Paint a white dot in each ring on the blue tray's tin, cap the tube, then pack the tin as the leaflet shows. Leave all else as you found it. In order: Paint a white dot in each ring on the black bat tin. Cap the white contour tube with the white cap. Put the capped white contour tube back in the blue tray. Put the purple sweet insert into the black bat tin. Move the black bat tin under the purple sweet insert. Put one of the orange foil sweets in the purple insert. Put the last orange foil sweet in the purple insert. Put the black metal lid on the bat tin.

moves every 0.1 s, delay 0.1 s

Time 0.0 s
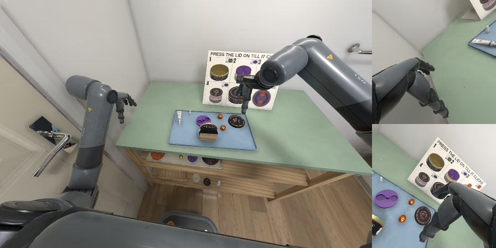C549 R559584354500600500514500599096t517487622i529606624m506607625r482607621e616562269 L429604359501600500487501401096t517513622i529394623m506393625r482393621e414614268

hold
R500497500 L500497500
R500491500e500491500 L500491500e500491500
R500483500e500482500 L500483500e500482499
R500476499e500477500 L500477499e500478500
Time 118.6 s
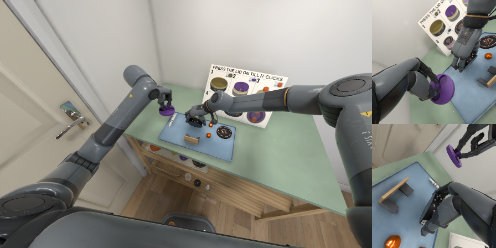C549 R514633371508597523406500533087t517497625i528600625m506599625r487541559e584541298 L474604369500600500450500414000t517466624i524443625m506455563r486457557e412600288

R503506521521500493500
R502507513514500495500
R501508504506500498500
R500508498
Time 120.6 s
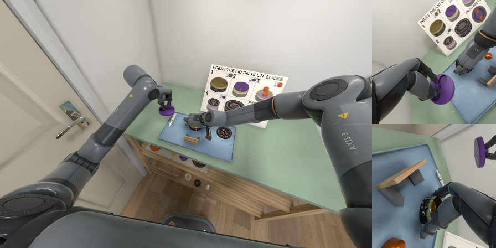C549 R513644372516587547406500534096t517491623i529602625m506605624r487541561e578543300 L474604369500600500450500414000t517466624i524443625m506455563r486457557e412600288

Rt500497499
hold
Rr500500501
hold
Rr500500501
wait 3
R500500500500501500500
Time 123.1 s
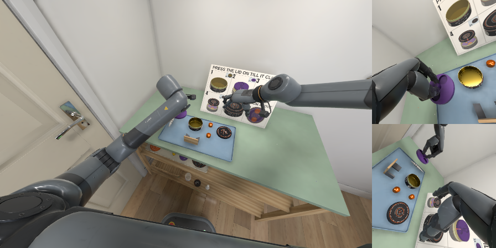C549 R563601362513595527420494560096t517487622i529602625m506607624r487540567e611518265 L493613371500600499508499400000t517466624i524443625m506455563r486457557e431604294

R512493499 L530514503500472501500
R505498500499501500500 L530514503500472501500
R501500500 L530514502500473501500e536488512
L525517501500478500500e523484514
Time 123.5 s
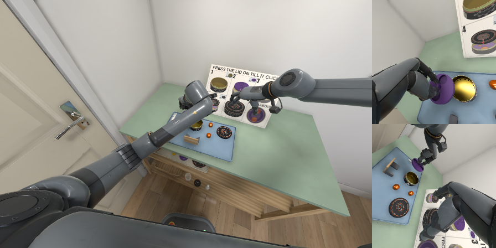C549 R566599361514596525422495562096t517487622i529602625m506607624r487540567e612518263 L506619372500600499548499412000t517466624i524443625m506455563r486457557e450601299

L517520501501483500500e518489507
L509520501500490500500e512496501
L503515500
L501508500
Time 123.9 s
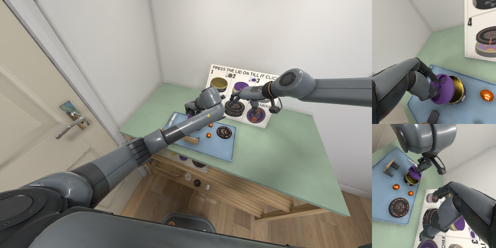C549 R566599361514596525422495562096t517487622i529602625m506607624r487540567e612518263 L511626373499600499562500422000t517466624i524443625m506455563r486457557e455598301

hold
hold
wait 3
L501500502
L504500504
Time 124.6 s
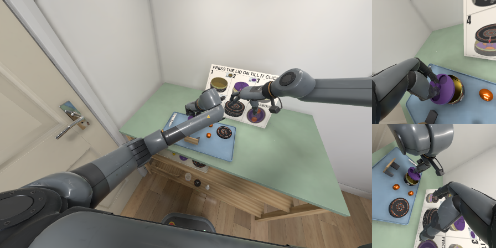C549 R566599361514596525422495562096t517487622i529602625m506607624r487540567e612518263 L511627373500600499562500421000t517466624i524443625m506455563r486457557e455598300

L505500506
L504500506
L503500503
hold
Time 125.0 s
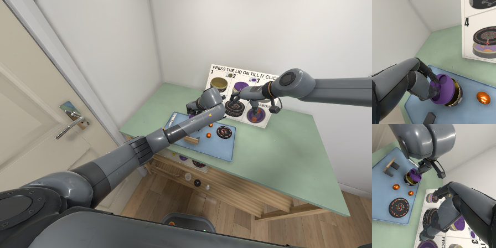C549 R566599361514596525422495562096t517487622i529602625m506607624r487540567e612518263 L513627375500600499562500421000t517466624i524443625m506455563r486457557e457596301

hold
hold
hold
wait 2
L499502500
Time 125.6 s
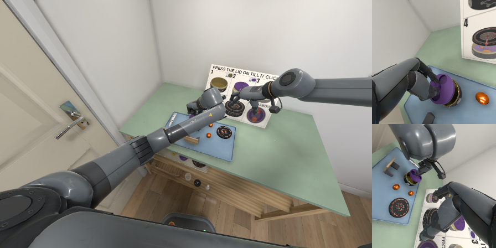C549 R566599361514596525422495562096t517487622i529602625m506607624r487540567e612518263 L513627375500600499562500421000t517466624i524443625m506455563r486457557e457597301

L499505500
L500506500
L500505500
L500505500
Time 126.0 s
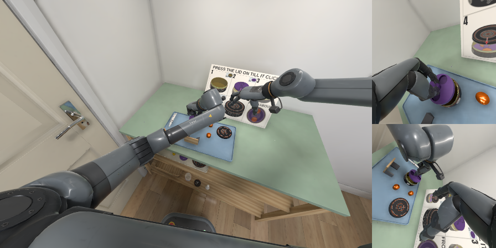C549 R566599361514596525422495562096t517487622i529602625m506607624r487540567e612518263 L513629375500600499562500421000t517466624i524443625m506455563r486457557e457597301

L500505500
L500505500
L499505500
L500505500
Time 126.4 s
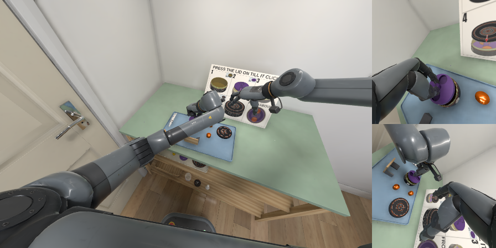C549 R566599361514596525422495562096t517487622i529602625m506607624r487540567e612518263 L513632375500600499562500421000t517466624i524443625m506455563r486457557e457598301

L500505500
L500505500
L500505500
L500505500
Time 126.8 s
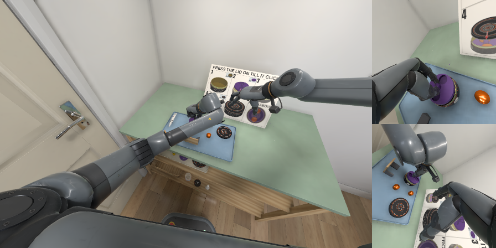C549 R566599361514596525422495562096t517487622i529602625m506607624r487540567e612518263 L513634375500600499562500421000t517466624i524443625m506455563r486457557e457598300

L499505500
L499505500
L500505500
L500505499
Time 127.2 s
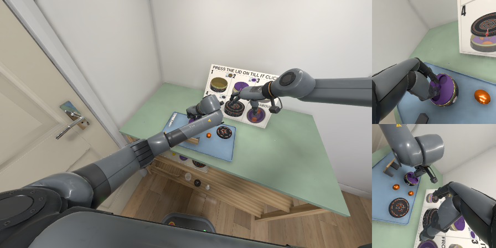C549 R566599361514596525422495562096t517487622i529602625m506607624r487540567e612518263 L513637376500600499562500421000t517466624i524443625m506455563r486457557e458599299

L500505499
L500506500
L500506500
L499505500
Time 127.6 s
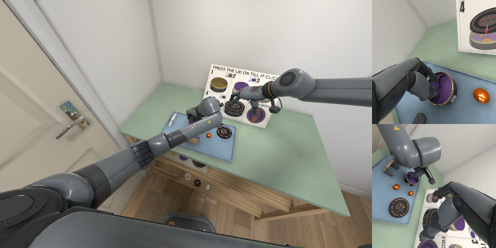C549 R566599361514596525422495562096t517487622i529603625m506607624r487540567e612518263 L513639375500600499562500421000t517466624i524443625m506455563r486457557e458599299

L500505500
L500505500
L500504500
hold
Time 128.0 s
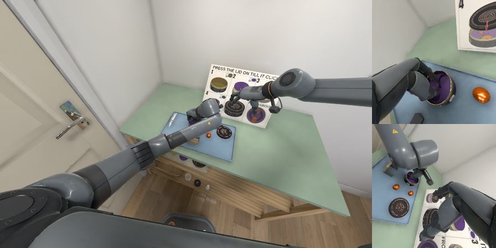C549 R566599361514596525422495562096t517487622i529603625m506607624r487540567e612518263 L513641376500600499562500421000t517466624i524443625m506455563r486457557e458600298

Lt503486495i499512495
hold
L500501500500499500500
hold
hold
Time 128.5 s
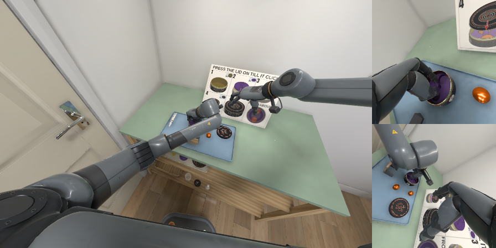C549 R566599361514596525422495562096t517487622i529603625m506607624r487540567e612518263 L513641376500600500562500422000t516466623i524444625m506455563r486457557e458600298

hold
Ri500503499 L500500500500501500500t502492498i499508497
L500500500500502500500t501498499i500502499
L499501500500502500500t500501500i500499500
L499501500500502500500t500501500i500499500
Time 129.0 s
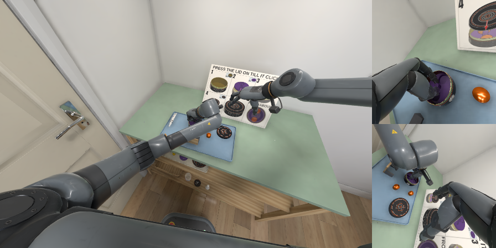C549 R566599361514596525422495562096t517487622i529604624m506607624r487540567e612518263 L513641376500600500561500421001t516466623i524443625m506455563r486457557e458600298

L500500500t500502500i500498500
L500499500500501500500t500502500i500498500
L500493500t501506500i501493500m500501503r500501502
L500486500500501500500t500503500i500496500m500501506r500501505
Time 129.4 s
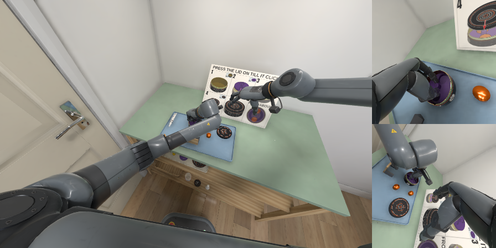C549 R566599361514596525422495562096t517487622i529605624m506607624r487540567e612518263 L513641375500600500559500420004t516469623i525441625m506455563r486457557e457600298

L501478500500503500500t501507500i501492500m500502507r500503507
L503475500500506500500t500510500i501489500m500500507r500502507
L507481500500514500500t500511500i501488500m500500505e488493508
L511491500500521499500m500499504r500500503e482494508
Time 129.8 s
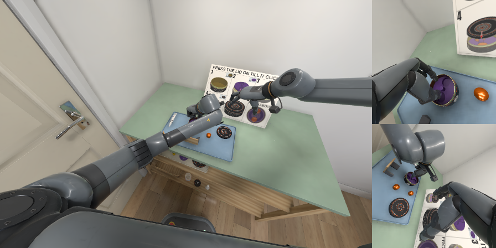C549 R566599361514596525422495562096t517487622i529605624m506607624r487540567e612518263 L514633375500600500555500417015t517476623i525432625m506457571r487460564e456599300

L512497500500525499500e482497505
L513498501500527500500
L513499501500528500500
L513499500500528499500
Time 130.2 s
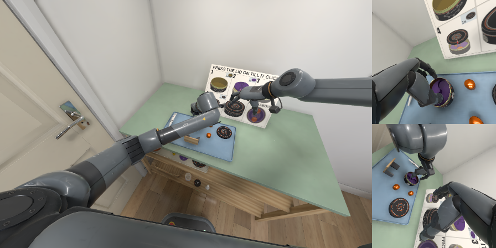C549 R566599361514596525422495562096t517487622i529605624m506607624r487540567e613518263 L519631376499600500522500402027t516483623i526424625m506456574r487460566e449597302

L513499500500528499500
L514499501500528499500
L513499501500527499500
L513499500500527499500e491491506
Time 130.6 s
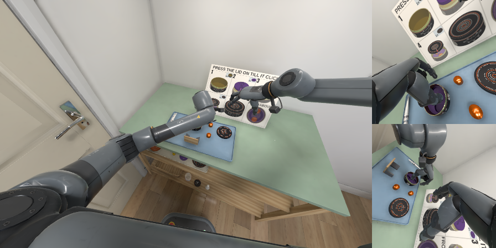C549 R566599361514596525422495562096t517487622i529605624m506607624r487540567e613518263 L525630376499600500479500402027t516484623i526424625m506456574r487460566e444596303

L514499500500528499500
L514499501500528498500
L513498501500528498500
L513498501500527499500
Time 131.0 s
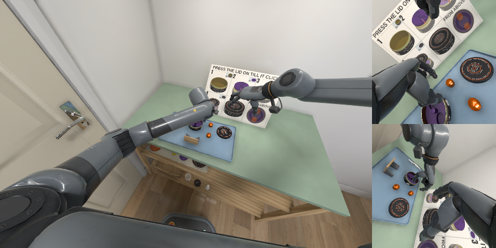C549 R566599361514596525422495562096t517487622i529605624m506607624r487540567e612518263 L531630376499600500441500419027t516484623i526424625m506456574r487460566e441591306

L514498501500527499500
L513499500500526499500
L508499500500516499500
hold
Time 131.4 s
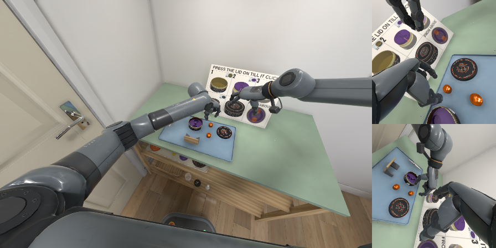C549 R566599361514596525422495562096t517487622i529605624m506607624r487540567e612518263 L537630376500600500414500450027t516484623i526424625m506456574r487460566e444586310

hold
hold
hold
hold
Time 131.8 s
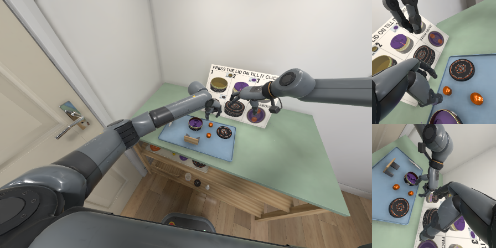C549 R566599361514596525422495562096t517487622i529605624m506607624r487540567e612518263 L537630376500600500411500454027t516484623i526424625m506456574r487460566e445585310

L500501500t500498500
L500505499t501497500i500502500
L500511498t501493499i500506499m500500499r500500499
L500519498t500499500i500501500m500500501r500500501
L500525498t500495500i499505500m500500499r500500499
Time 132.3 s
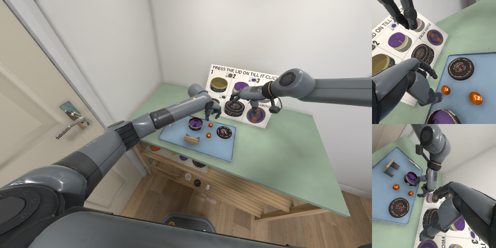C549 R566599361514596525422495562096t517487622i529605624m506607624r487540567e613518263 L537633376500600500411500454021t517479623i526427624m506456574r487460566e445586310

L500523498t500502501i500499501m500500501r500500501
L500516499
L500510500t500503500
L500508500
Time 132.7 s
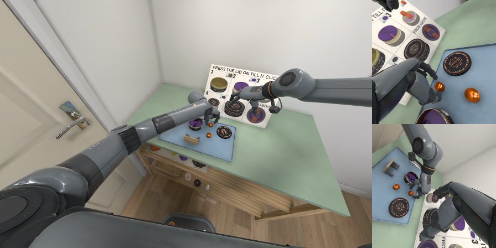C549 R566599361514596525422495562096t517487622i529605624m506607624r487540567e612518263 L537642375500600500411500454022t517480624i526427625m506456575r487460567e447589308

hold
hold
hold
L499500500
Lt500499500i500502500
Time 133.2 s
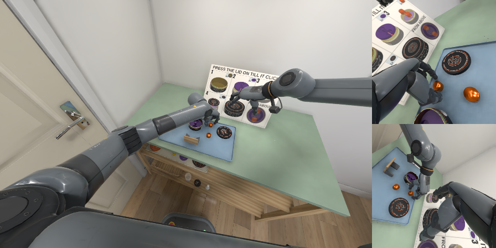C549 R566599361514596525422495562096t517487622i529605624m506607624r487540567e612518263 L538644375500600500411500454023t517481623i526427625m506456575r487460567e447590307

Lt500495500i500506500
hold
Lt500495500i500506499
Lt500496500i500506499
